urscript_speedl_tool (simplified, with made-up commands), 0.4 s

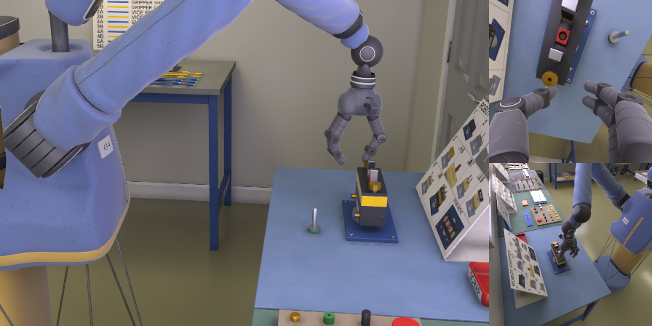R 280 537 1538, -6 100 -1, -98 -6 -17, 46, tips 0 -36 177, 15 33 178, -15 33 178. Base. Camera 680, 0 34 94, 100 -1 0

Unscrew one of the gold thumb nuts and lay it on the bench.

speedl(in_tool([0.027, -0.088, -0.006, 0.00, 0.00, 0.00]), a=5)
rq_move(183)
set_thumb([0.000, -0.017, 0.003])
set_index([0.000, 0.000, 0.000])
set_middle([0.000, 0.000, 0.000])
set_base([0.000, 0.000, -0.002])
